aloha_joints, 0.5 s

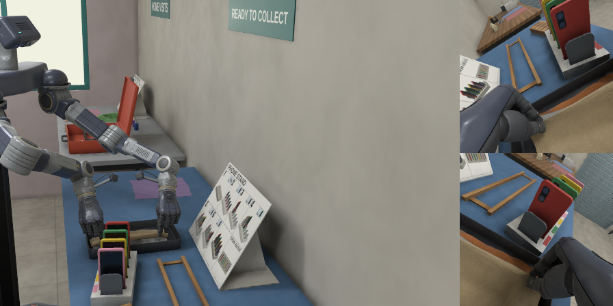R joints 34 80 -122 104 39 -88 149, 462 -197 52, 16 8 -98, 51 -86 2, 0, tips 15 39 125, 17 53 126, 6 45 63, -10 43 56, -22 41 51. L joints -12 67 -44 17 75 -56 -46, 631 -93 51, -14 -10 -98, -51 86 -2, 0, tips 15 -42 126, 16 -54 126, 6 -45 63, -10 -43 56, -22 -42 51. Torso joints 605. Base. Camera 1176 -1644 820, -19 94 -28, 98 21 4
[-0.211, 1.162, -0.762, 0.295, 1.308, -0.978, -0.809, 0.00, 0.015, -0.042, 0.126, 0.016, -0.054, 0.126, 0.006, -0.045, 0.063, -0.010, -0.043, 0.056, -0.022, -0.042, 0.051, 0.592, 1.393, -2.122, 1.817, 0.675, -1.531, 2.596, 0.00, 0.015, 0.039, 0.125, 0.017, 0.053, 0.126, 0.006, 0.045, 0.063, -0.010, 0.043, 0.056, -0.022, 0.041, 0.051, 0.605, 0.000, 0.000, 0.000]

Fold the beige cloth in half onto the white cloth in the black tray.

[-0.235, 1.169, -0.739, 0.238, 1.331, -0.954, -0.862, 0.00, 0.016, -0.060, 0.119, 0.019, -0.036, 0.119, 0.006, -0.045, 0.063, -0.010, -0.043, 0.055, -0.022, -0.042, 0.051, 0.599, 1.363, -2.119, 1.801, 0.640, -1.550, 2.578, 0.00, 0.016, 0.055, 0.120, 0.019, 0.037, 0.120, 0.006, 0.045, 0.063, -0.010, 0.043, 0.056, -0.021, 0.041, 0.051, 0.606, 0.000, 0.000, 0.000]
